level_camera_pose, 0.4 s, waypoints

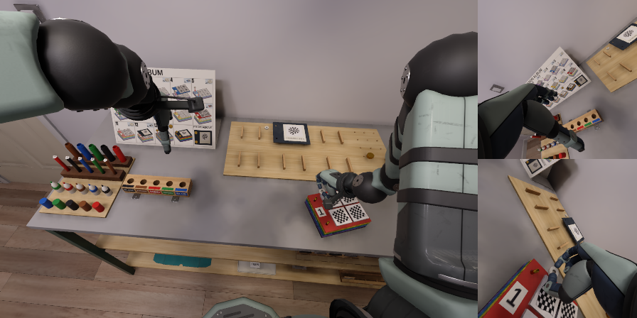R 261 584 346, 0 100 1, -21 -1 98, 6, tips 14 25 91, 16 50 91, 5 37 55, -8 32 50. L -148 304 323, 0 100 0, 21 0 -98, 81, tips 13 10 103, 18 -89 104, 3 -89 105, -11 -90 102. Base. Camera 1457, 0 77 63, 100 0 0
R565646337500600501479499598006t500500500i500500500m500500500r500500500 L463576331500600500521500402081t500500500i500500500m500500500r500500500 B500500500

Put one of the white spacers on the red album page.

R562646333500600500478500598003t501502499i500498498
